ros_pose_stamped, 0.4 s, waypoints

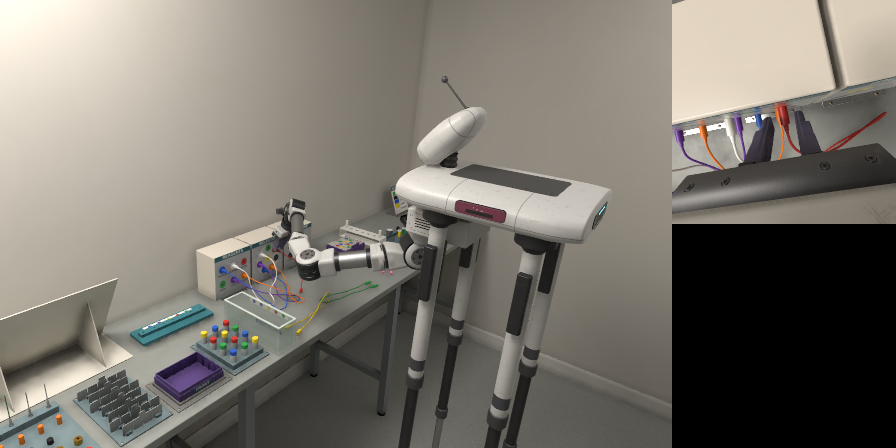R 889 -28 140, 43 -1 -90, -2 -100 0, 29. Base. Camera -394 1360 966, 54 -76 -35, -80 -60 6
pose: {position: {x: 0.8889, y: -0.0283, z: 0.1402}, orientation: {x: 0.975, y: -0.009, z: 0.221, w: 0.001}}
gripper: {position: 0.0286}
base: {forward: 0.0000, left: 0.0000, turn_left: 0.000}

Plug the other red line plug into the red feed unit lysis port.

pose: {position: {x: 0.8413, y: -0.0194, z: 0.1699}, orientation: {x: 0.964, y: 0.159, z: 0.209, w: -0.035}}
